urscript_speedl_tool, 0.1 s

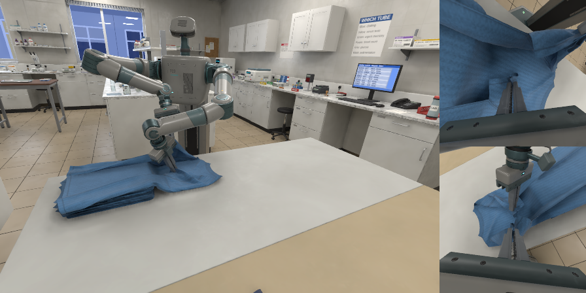R -243 402 1067, 21 87 -45, -96 26 6, 6. L -209 517 936, 23 90 37, 49 -43 76, 5. Base. Camera 555, 1 38 92, 100 -4 0

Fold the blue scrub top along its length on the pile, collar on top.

speedl(in_tool([0.000, 0.000, 0.000, 0.00, 0.00, 0.00]), a=5) # right
rq_move(240) # right
speedl(in_tool([0.002, -0.029, 0.010, 0.15, 0.02, 0.01]), a=5) # left
rq_move(243) # left
set_base([0.000, 0.000, 0.00])
